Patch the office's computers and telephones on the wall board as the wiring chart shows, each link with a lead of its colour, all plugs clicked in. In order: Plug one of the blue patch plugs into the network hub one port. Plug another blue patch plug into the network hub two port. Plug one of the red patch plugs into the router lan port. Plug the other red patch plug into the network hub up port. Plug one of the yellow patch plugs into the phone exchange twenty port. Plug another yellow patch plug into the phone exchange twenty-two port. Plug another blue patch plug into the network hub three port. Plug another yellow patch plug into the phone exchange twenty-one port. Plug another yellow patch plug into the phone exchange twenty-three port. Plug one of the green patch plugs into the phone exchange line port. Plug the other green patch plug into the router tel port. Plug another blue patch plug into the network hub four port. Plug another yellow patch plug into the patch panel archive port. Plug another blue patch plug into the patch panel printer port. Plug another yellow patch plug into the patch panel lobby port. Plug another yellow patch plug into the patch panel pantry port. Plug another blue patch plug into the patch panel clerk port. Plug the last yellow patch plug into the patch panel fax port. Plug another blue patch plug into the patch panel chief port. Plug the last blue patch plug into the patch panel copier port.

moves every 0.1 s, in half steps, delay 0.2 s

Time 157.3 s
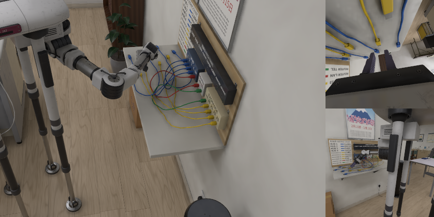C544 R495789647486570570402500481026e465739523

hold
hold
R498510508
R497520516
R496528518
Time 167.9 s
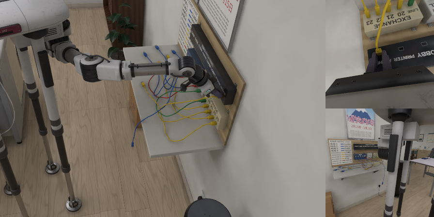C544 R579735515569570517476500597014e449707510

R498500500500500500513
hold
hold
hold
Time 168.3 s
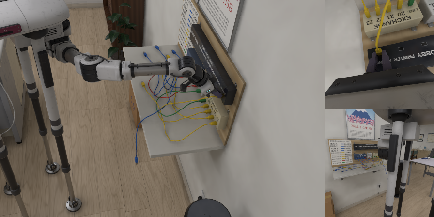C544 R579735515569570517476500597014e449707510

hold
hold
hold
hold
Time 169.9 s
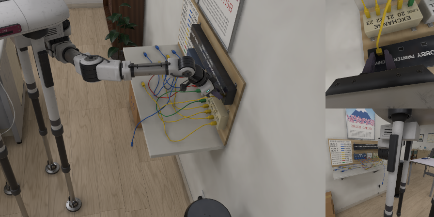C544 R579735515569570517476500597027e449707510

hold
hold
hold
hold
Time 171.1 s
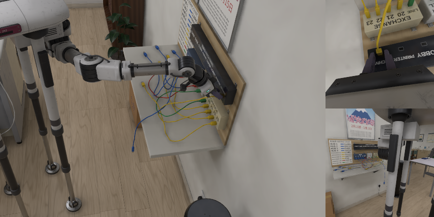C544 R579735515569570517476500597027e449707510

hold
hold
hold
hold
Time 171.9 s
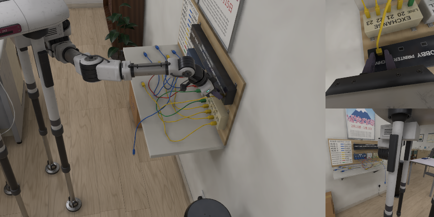C544 R579735515569570517476500597027e449707510

R469474502
R456468524
R453472552500500502500e454460484
R455484579
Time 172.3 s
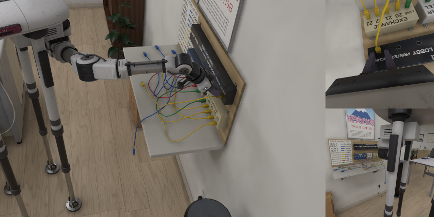C544 R575732515569570517476500597027e445706509

R462494594500496500500e473480492
R467500601500488500500e487500493
R471500604500480500500e496504497
R468500606500474500500e504500501
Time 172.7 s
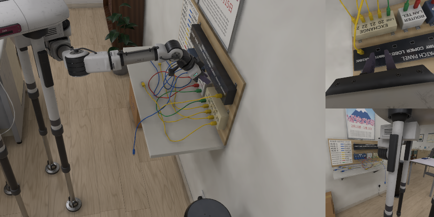C544 R566729533569570518474500597027e437699506

R468500606500472502500e504504501
R468500606502470502500e511504504
R468504606502470500500
R468502606500468500500
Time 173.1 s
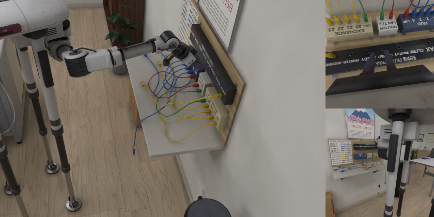C544 R559728556564570531456500590027e437699506

R468502606500466500500e527514510
R468504606500466500500e530512514
R466504605500466500500e533514517
R466506605500466500500e539518520
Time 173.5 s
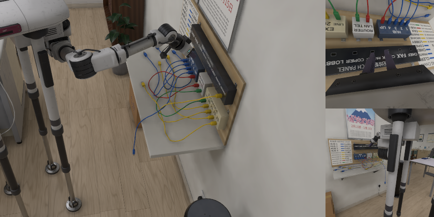C544 R552729579555570545436500577027e441701507

R466506605500464500500e542520523
R467508603502464500500e545520528
R467508603502464500500e548522532
R465512603500464500500e550522537
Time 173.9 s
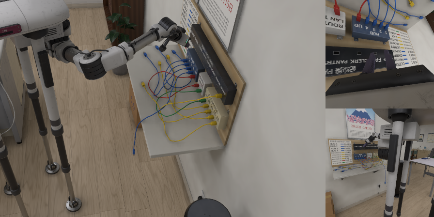C544 R544730602541570558418500558027e449705511

R465512601500464500500e552522543
R465514601500464500500e552522547
R465518601500462500500e552522554
R465522599500464500500e552524557
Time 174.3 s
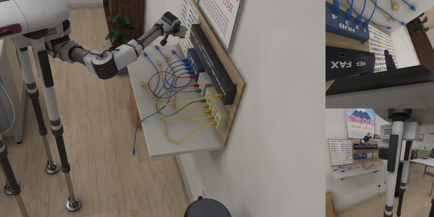C544 R537733624524570567406500534027e459709519

R468524598500466500500e551528561
R468530598500466500500e550530567
R468536596502466500500e545526570
R467544591502466500500
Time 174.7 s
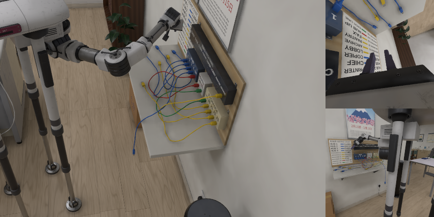C544 R529738646505571571400500508027e471714532

R468548585500468500500
R471556582500470500500e532536572
R474566576500470500500e525538568
R476576569500472500500e521546568
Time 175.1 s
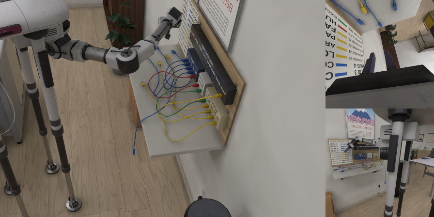C544 R522748666487571570402500482027e480722547

R477582561500474500500e517548567
R481586553500478500500e512548562
R484588546500482500500e506548552
R488590536500490500500e501548537
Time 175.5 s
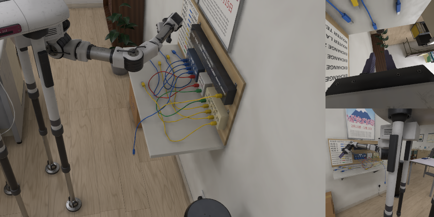C544 R517765680473571565407499462027e485731563

R490588529500496500500e499544526
R494568519e497534516
R496550511e496524507
R497526505
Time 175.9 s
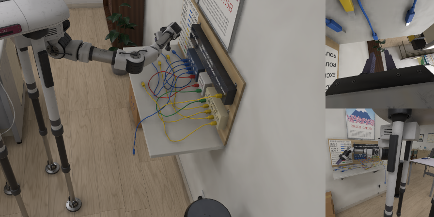C544 R514784687468570563410499455027e485741572

hold
hold
hold
hold
R500512508
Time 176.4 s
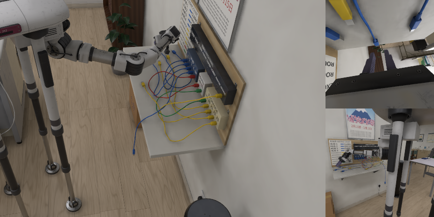C544 R513788688468571563410499456027e485744573

R501524516500502498500
R500534518
R501538515
R500534508
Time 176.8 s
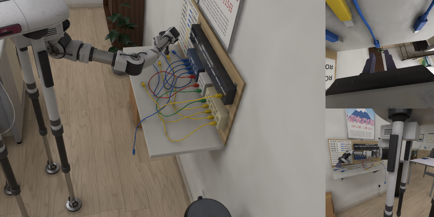C544 R513792691469571564410500456027e485746575

R499524504
R500512500
hold
hold
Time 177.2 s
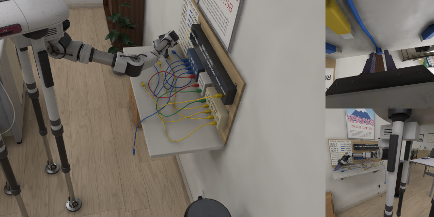C544 R513798692469571564410500456027e484750577

R502500500500500500473
hold
R500500500
hold
hold
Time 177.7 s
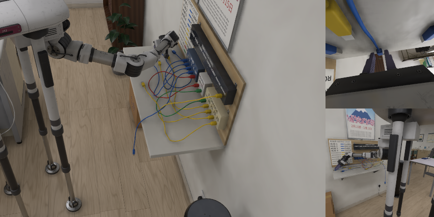C544 R513798692469571564410500456027e484750577

hold
hold
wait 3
R496482497e504482493
R491460492
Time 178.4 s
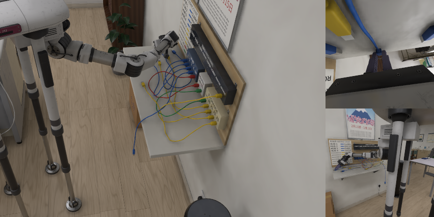C544 R513798692469571564410500456014e484750577

R492436480500502500500
R497424467500506500500
R507422446500516500500e499456434
R516426430500524500500e491454414
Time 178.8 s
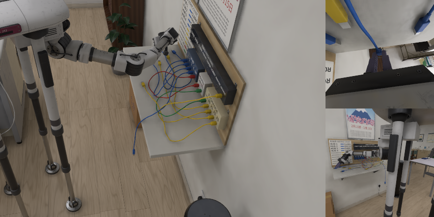C544 R512791690470571564410500457014e485745573

R523436419500528502500e484462411
R526446413500530502500e477464412
R529454410500532500500e470464408
R530460404500532500500e464466409
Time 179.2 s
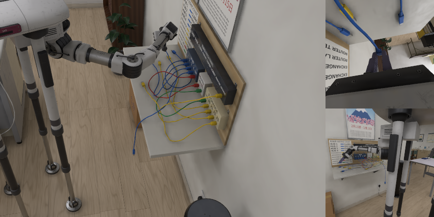C544 R515775676481571568404500473014e483736556

R530466402500534500500e458466414
R532466402500536500500e453466419
R530470402500536500500e450466424
R530472402500536502500e450468433
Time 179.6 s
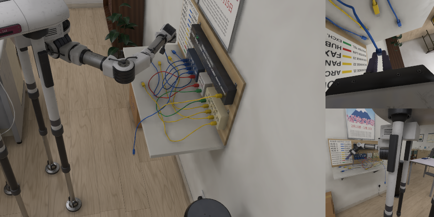C544 R522765656498571571400500497014e475729537

R532472402500536502500e449468439
R532478402500536500500e446466444
R532478402500538500500
R530476402500538500500
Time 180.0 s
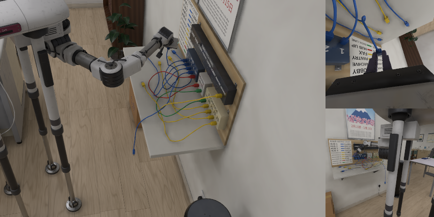C544 R529759634517571569403500525014e464722521

R531476400500536500500e445462460
R533478401498538500500
R531480400498538500500
R531480398500538500500e450470473
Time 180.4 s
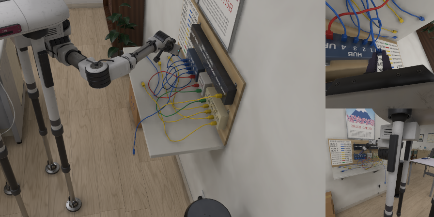C544 R536754613536570561414500551014e452714511

R532478394500536500500e451468478
R530478394500536500500e456466485
R530480394500536500500e460470488
R530480394500536500500e465472491
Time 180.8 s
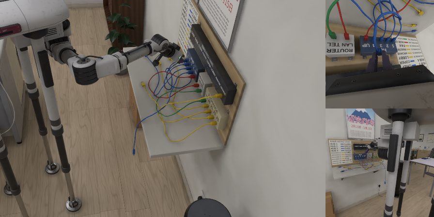C544 R543749590552570549431500573014e441707505

R530480394500534502500e471474494
R530478394500532500500e476476497
R530478394498530500500e485500493
R530476394498528500500e492522488
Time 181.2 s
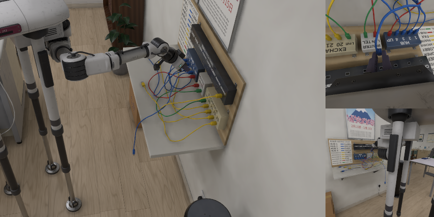C544 R550745567562571534453499588014e433701503

R533478397500524500500e497516493
R538478402500518500500e506510499
R547478418e523514507
R554482436e536516513
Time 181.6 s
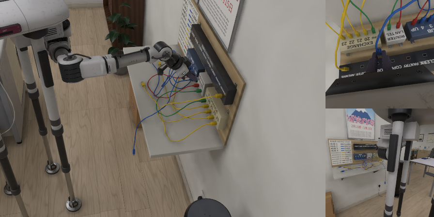C544 R556740544568571520472500596014e431703501

R550488457
R537492477
R520496490
hold
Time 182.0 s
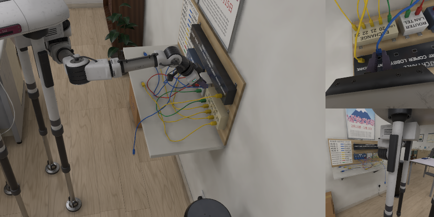C544 R567736530568571518475500597014e438706504

hold
hold
hold
hold
hold
